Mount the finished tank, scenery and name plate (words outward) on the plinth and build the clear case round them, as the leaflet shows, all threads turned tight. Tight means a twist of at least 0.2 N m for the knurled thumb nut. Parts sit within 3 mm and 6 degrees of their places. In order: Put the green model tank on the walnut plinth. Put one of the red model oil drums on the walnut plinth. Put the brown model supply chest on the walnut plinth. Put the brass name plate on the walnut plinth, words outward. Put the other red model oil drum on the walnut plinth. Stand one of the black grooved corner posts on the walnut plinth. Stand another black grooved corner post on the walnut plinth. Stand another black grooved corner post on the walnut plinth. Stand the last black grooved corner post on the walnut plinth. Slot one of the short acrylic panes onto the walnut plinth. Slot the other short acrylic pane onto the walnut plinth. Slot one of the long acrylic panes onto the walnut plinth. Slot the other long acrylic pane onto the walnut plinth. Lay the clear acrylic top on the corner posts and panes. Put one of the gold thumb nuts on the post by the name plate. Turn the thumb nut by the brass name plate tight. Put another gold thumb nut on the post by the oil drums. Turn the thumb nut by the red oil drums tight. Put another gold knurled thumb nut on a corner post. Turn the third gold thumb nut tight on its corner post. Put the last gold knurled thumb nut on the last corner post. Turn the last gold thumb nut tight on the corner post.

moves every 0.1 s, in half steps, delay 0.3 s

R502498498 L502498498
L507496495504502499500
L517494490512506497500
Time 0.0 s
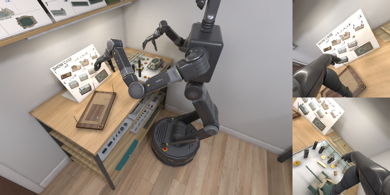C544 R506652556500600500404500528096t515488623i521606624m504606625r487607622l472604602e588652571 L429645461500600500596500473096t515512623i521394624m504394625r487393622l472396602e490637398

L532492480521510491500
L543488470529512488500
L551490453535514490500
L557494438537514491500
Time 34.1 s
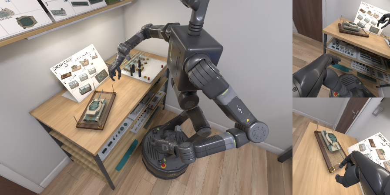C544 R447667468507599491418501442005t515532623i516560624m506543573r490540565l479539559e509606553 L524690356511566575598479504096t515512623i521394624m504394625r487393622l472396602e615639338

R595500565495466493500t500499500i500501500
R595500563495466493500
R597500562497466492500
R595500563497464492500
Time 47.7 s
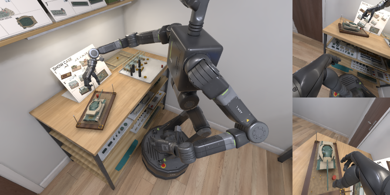C544 R407669445522596485442500419064t515502626i519595627m503567617r490541566l479539559e473615514 L524690356511566575598479504096t515512623i521394624m504394625r487393622l472396602e615639338

hold
hold
hold
Rt499513502i498505498m498489501
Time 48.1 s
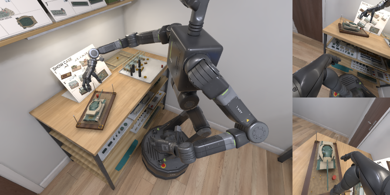C544 R407669445522596485442500419096t515488623i523602626m506605625r490541566l479539559e473615514 L524690356511566575598479504096t515512623i521394624m504394625r487393622l472396602e615639338

Rt498525503
Rt496524503m499489501
Rt499526500m500492499
Rt502525498i500505498m500494499
Rt504525496
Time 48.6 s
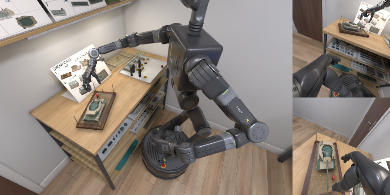C544 R407669445522596485442500419080t513504625i521602625m504597626r490541566l479539559e473615514 L524690356511566575598479504096t515512623i521394624m504394625r487393622l472396602e615639338

Rt504522495
Rt504521494
Rt503518494i501505498
Rt503514495
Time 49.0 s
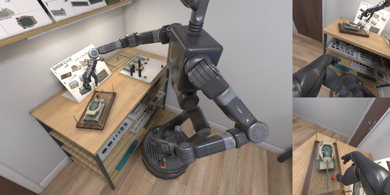C544 R407669445522596485442500419047t515534623i521603625m504590625r490541566l479539559e473615514 L524690356511566575598479504096t515512623i521394624m504394625r487393622l472396602e615639338

hold
Rt501504499
hold
R501494508500502500500
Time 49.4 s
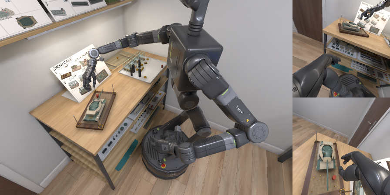C544 R407669445522596485442500419026t519555617i522604625m504590625r490541566l479539559e473615514 L524690356511566575598479504096t515512623i521394624m504394625r487393622l472396602e615639338

R505486522500508502500
R510484547501518504500
R517490574499528506500
R524498594499534508500
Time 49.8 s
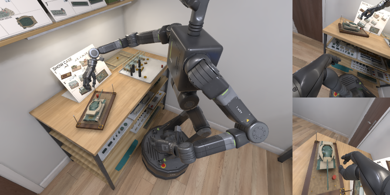C544 R407669446522596485441500419024t519558616i522604625m504590625r490541566l479539559e473615515 L523690356511566575598479504096t515512623i521394624m504394625r487393622l472396602e615639338

R525498602501536510500e568478592
R525498602501538510500e569472584
R525500600501538510500
R525502600501538508500
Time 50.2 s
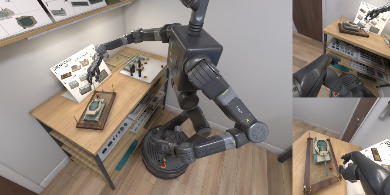C544 R410667461513597481426497432024t519558616i522604625m504590625r490541566l479539559e482613529 L524690356511566575598479504096t515512623i521394624m504394625r487393622l472396602e615639338

R524500596501536508500
R522498598503536508500
R522500598505538509500
R522500598505538509500
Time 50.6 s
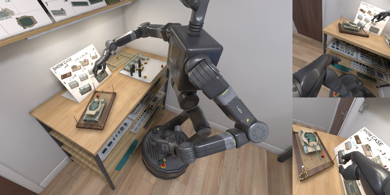C544 R415667481501598480412492454024t519558616i522604625m504590625r490541566l479539559e496608545 L524690356511566575598479504096t515512623i521394624m504394625r487393622l472396602e615639338

R522500596505538507500
R524500596505538507500
R526500592505538507500
R531500587507538507500
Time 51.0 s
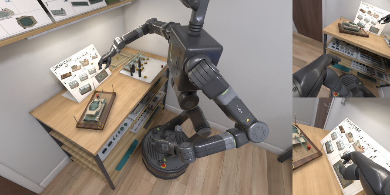C544 R419667502490598484403486478024t519558616i522605625m504590625r490541566l479539559e510603554 L524690356511566574598479504096t515512623i521394624m504394625r487393622l472396602e615639338

R539500582507538505500
R548500577507538505500
R555500570509538505500
R564500562509538505500
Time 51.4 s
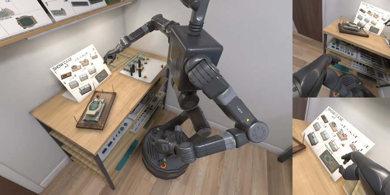C544 R426667523481598493402481506024t519558616i522605625m504590625r490541566l479539559e524596560 L524690356511566574598479504096t515512623i521394624m504394625r487393622l472396602e615639338

R574498557509538505500
R581500552509538505500
R582500546508538503500
R584500546510538501500
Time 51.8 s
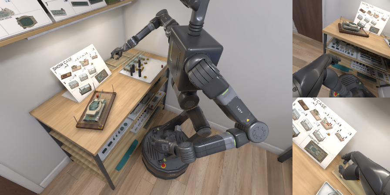C544 R437667535477597502407477528024t519558616i522605625m504590625r490541566l479539559e530590561 L524690356511566574598479504096t515512623i521394624m504394625r487393622l472396602e615639338

R586500546510538501500e536476499
R586502546510538501500
R584500546510538501500
R586500546510538499500
